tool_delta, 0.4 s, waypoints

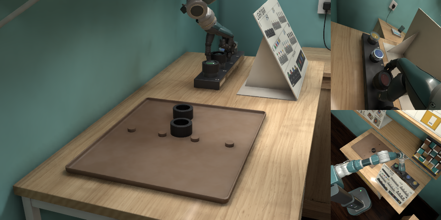R 179 415 1463, 0 100 0, 86 0 51, 69, tips 14 5 124, 24 89 126, 6 89 125, -10 42 57, -22 40 54. Base. Camera 494, -1 39 92, 100 3 0

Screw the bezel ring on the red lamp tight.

R501501499500500468504t501498500i500502500m501503500r500498508l501499505 B500500500
